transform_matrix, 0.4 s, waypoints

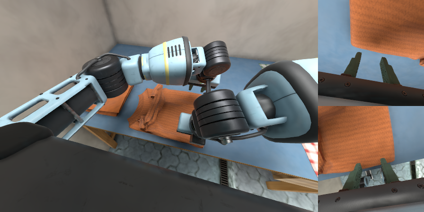R 368 -57 891, 25 1 -97, 0 -100 -1, 45. L 592 -65 892, 38 0 -92, 0 100 0, 45. Base. Head 14 54. Camera 200 18 1253, 56 14 -81, 25 -97 0
right matrix: 0.969 -0.005 0.248 0.368 -0.006 -1.000 0.005 -0.057 0.248 -0.007 -0.969 0.891; gripper: 0.045
left matrix: -0.923 -0.002 0.385 0.592 -0.002 1.000 -0.001 -0.065 -0.385 -0.002 -0.923 0.892; gripper: 0.045
base: 0.000 0.000 0.000
head: 0.250 0.951

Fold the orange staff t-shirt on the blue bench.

left matrix: -0.923 -0.002 0.385 0.593 -0.002 1.000 -0.001 -0.065 -0.385 -0.002 -0.923 0.891
base: -0.002 -0.041 0.001
head: 0.249 0.948
